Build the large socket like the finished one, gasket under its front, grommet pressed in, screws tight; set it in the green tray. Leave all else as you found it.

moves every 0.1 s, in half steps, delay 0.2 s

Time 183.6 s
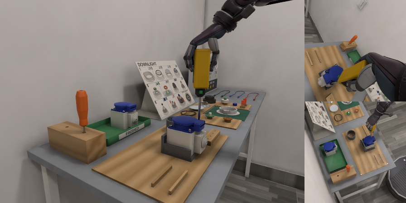C513 R534506386502600506402501518037t512515604i517564605m503565606r489566602l477560592e619454361

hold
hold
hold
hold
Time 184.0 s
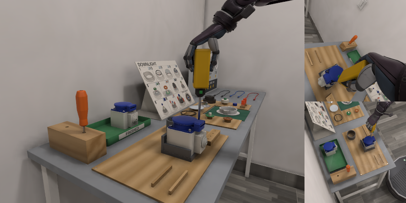C513 R534506386502600506402501518037t512515604i517564605m503565606r489566602l477560592e619454361

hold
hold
Rm500493498
hold
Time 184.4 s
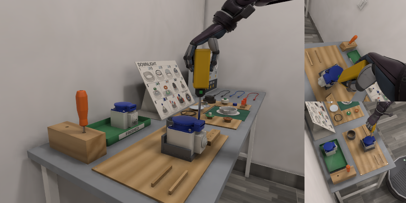C513 R534506386502600506402501518037t512515604i517564605m503565606r489566602l477560592e619454361

hold
hold
R499504497499492497500
R499498497499486497500
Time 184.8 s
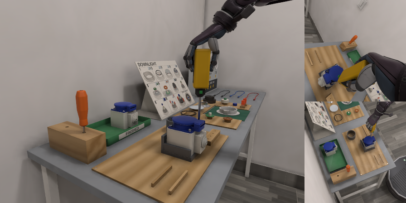C513 R534506386502600506402501518037t512515604i517564605m503565605r489566602l477560592e619454361

R498494499498480499500
R500490500500480500500
R500488496500480500500
R500486496500482500500
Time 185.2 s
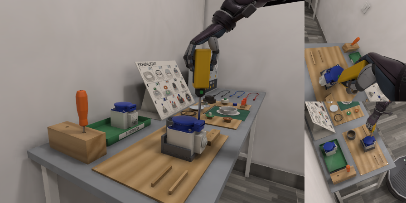C513 R534505386502600505400502506037t512515604i517564605m503565605r489566602l477560592e619457362

R498482495500488500500
R499480497
R499484497501498498500
hold
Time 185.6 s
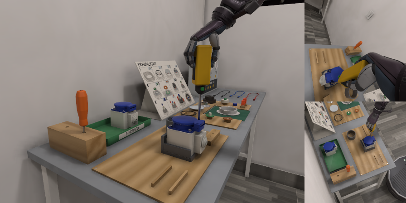C513 R534502386502600505400502497037t512515604i517564605m503565605r489566602l477560592e619459363

hold
hold
hold
R498482499500506500500
R498470499500514500500
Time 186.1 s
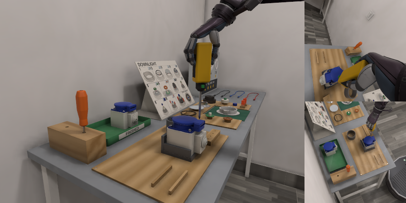C513 R534501386502600506400502497037t512515604i517564605m503565605r489566602l477560592e619459363

R499474497502522501500
R497488497502526501500e502470484
R497504497500524500500e501474486
R498512499500516500500
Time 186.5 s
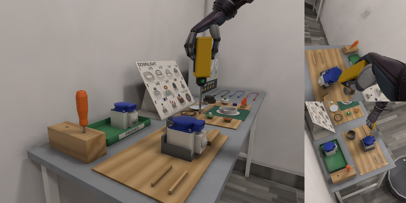C513 R534497386503600506401502510037t512515604i517564605m503565605r489566602l477560592e619455361

R498512499500508500500
hold
hold
hold
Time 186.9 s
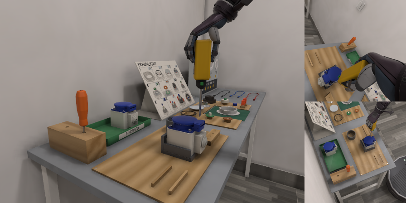C513 R534500386503600505402502518037t512515604i517564605m503565605r489566602l477560592e619453360

hold
R499510497499502502500
R500522496497504503500
R500526496
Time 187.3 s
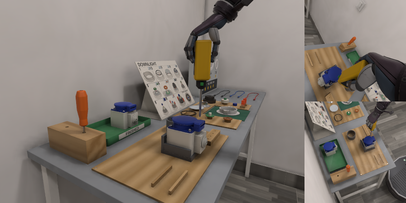C513 R534500386503600505402502518037t512515604i517564605m503565605r489566602l477560592e619453360

R500520496
R497516497
R497514497
hold
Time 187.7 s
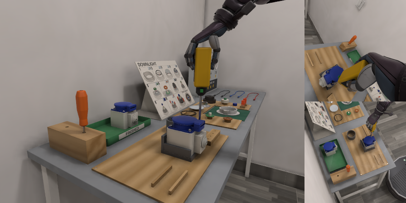C513 R534505386502600504402501519037t512515604i517564605m503565605r489566602l477560592e619453360

R499506497500500500500
hold
hold
hold
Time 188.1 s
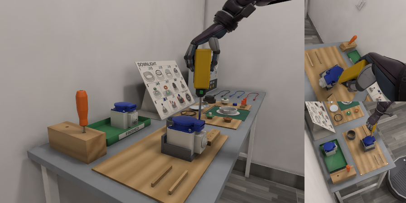C513 R534506386501600504402500519037t512515604i517564605m503565605r489566602l477560592e619454360

hold
hold
hold
hold
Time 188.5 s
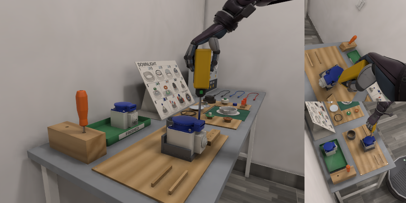C513 R534506386501600504402500519037t512515604i517564605m503565605r489566602l477560592e619454360

hold
hold
hold
R500508500
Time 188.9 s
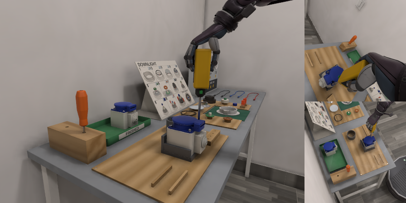C513 R534506386501600504402500519037t512515604i517564605m503565605r489566602l477560592e619454360

hold
R498508499
hold
hold
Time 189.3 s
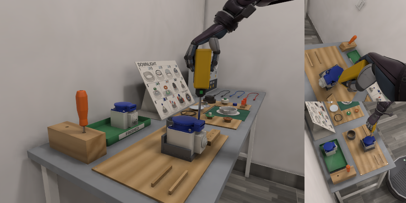C513 R534506386501600504402500519037t512515604i517564605m503565605r489566602l477560592e619454360

hold
hold
R498510499
hold
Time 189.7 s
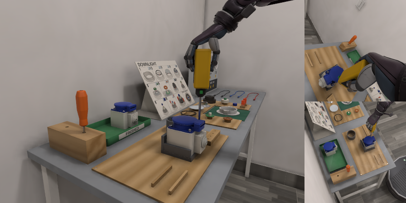C513 R534506386501600504402500519037t512515604i517564605m503565605r489566602l477560592e619454360

hold
hold
hold
hold
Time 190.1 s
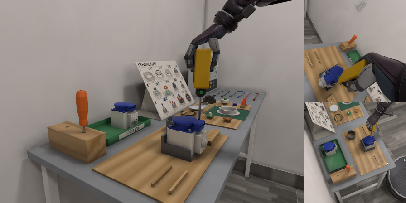C513 R534506386501600504402500519037t512515604i517564605m503565605r489566602l477560592e619454360

hold
R499512497
hold
hold
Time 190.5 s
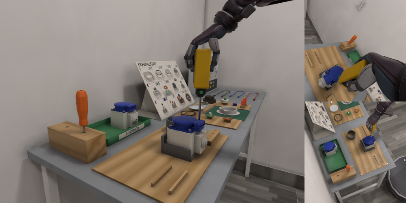C513 R534506386501600504402500519037t512515604i517564605m503565605r489566602l477560592e619454360

hold
hold
hold
hold
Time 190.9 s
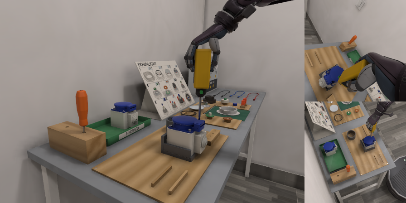C513 R534506386501600504402500519037t512515604i517564605m503565605r489566602l477560592e619454360

hold
hold
R498512499
hold
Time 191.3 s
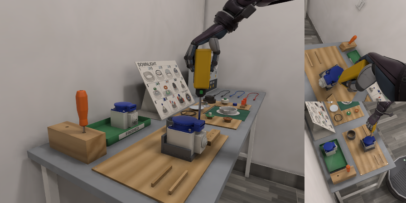C513 R534506386501600504402500519037t512515604i517564605m503565605r489566602l477560592e619454360

R498514499
hold
hold
hold
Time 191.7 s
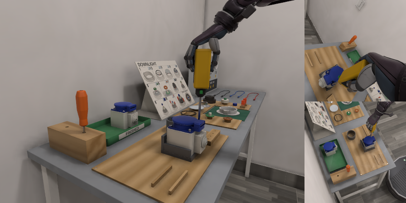C513 R534506386501600504402500519037t512515604i517564605m503565605r489566602l477560592e619454360

hold
hold
hold
hold
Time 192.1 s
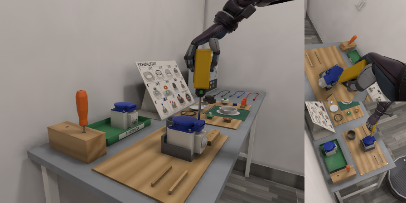C513 R534506386501600504402500519037t512515604i517564605m503565605r489566602l477560592e619454360

hold
hold
R500506500499492497500
R500500500499486497500
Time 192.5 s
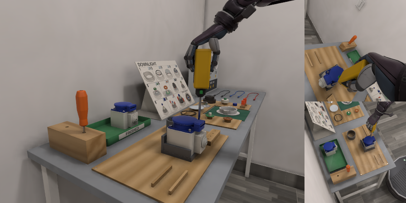C513 R534506386501600504402500519037t512515604i517564605m503565605r489566602l477560592e619454360

R500494500498482499500
R499490497500480500500
R497488497500480500500
R500486496500480500500
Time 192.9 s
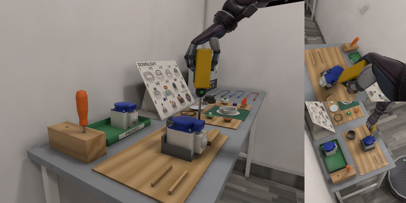C513 R535505386501600504400500508037t512515604i517564605m503565605r489566602l477560592e620457361

R499482497500486500500
R499478497
hold
hold
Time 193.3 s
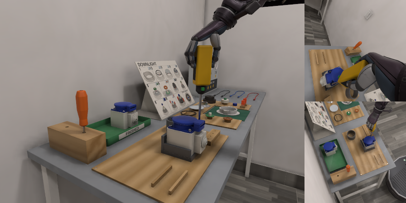C513 R535502386500600504400500498037t512515604i517564605m503565605r489566602l477560592e619459363

hold
R498482499500506500500
R498468499500512500500
R497472497500522500500
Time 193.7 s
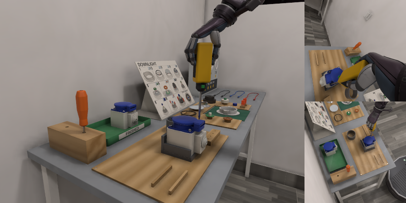C513 R535500386500600504400500500037t512515604i517564605m503565605r489566602l477560592e619459362

R497488497501528498500
R497504497500524500500
R498514499500516500500
R498512499
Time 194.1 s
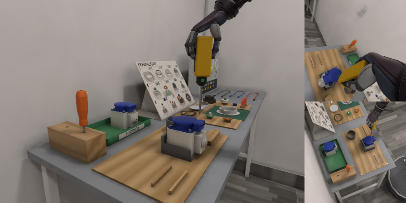C513 R534498386501600503401501516037t512515604i517564605m503565605r489566602l477560592e620454360

hold
R499498497502500501500
hold
hold
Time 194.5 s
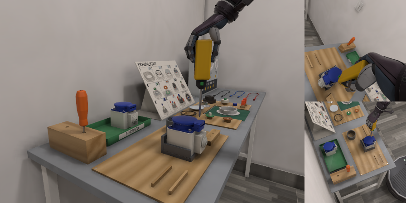C513 R535499386501600503402500519037t512515604i517564605m503565605r489566602l477560592e620453360

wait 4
R496500499
hold
hold
hold
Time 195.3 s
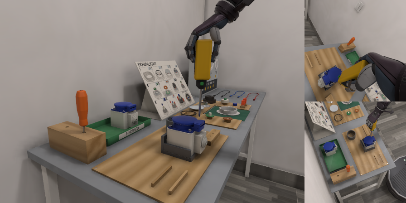C513 R534500386501600504402500519037t512515604i517564605m503565605r489566602l477560592e620453360

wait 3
R497510497
R497522497
R497526497
R496520499502500501500
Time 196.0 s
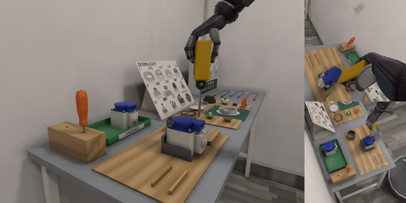C513 R534501386501600504402500519037t512515604i517564605m503565605r489566602l477560592e620454360

R499518497
R499514497
R499508497
hold
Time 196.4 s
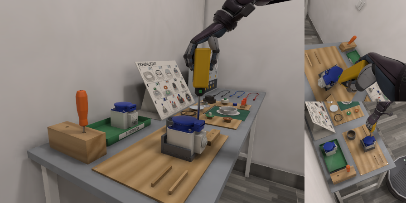C513 R534506386500600504402500519037t512515604i517564605m503565605r489566602l477560592e619454360

hold
R498504499
R498506499
hold
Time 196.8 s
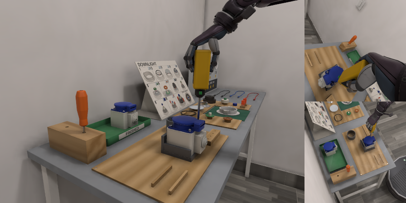C513 R534506386500600505402499519037t512515604i517564605m503565605r489566602l477560592e619454360

hold
R498506499
Rt502520496i500489498
R499508497
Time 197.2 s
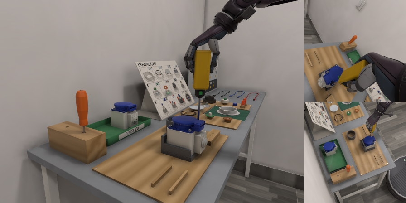C513 R534506386500600505402499519037t511515604i517564605m503565605r489566602l477560592e619454360

hold
R498508499
Rt507521496i499491498r499496499
hold
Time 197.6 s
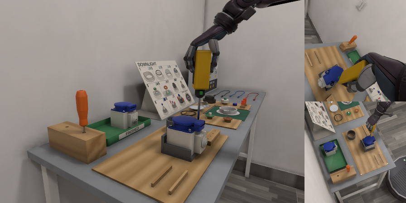C513 R534506386500600505402499518037t508514604i518562605m504565605r489567602l477560592e619454360

Rt512522496
Rt516522496i499493499m499491498
R497508501t521523496i499494499m498490498
hold
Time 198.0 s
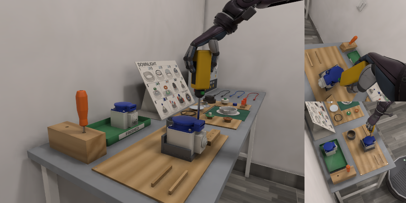C513 R534507386500600505401499517037t501514603i518560605m505567605r488567602l477560592e619455361

R498506499499500497500
R500504500499490497500
R500502500499482497500
R500500500500476500500
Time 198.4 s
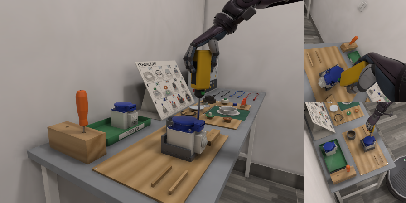C513 R534507386500600505401500513038t503514603i518561605m505567605r487566602l477560592e619456361

R501498498500476500500t519523495m497490498
R499498497498478499500
R499496497498482499500i498490498
R499496497500482500500
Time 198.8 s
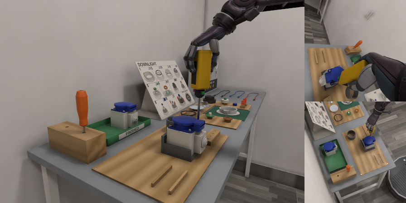C513 R534506386500600505400500495038t510514604i518563605m504567606r487565602l477560592e619461363

R499496497500480500500
R499496497500480500500r502498500
R501496498502482501500
R501494498502482501500
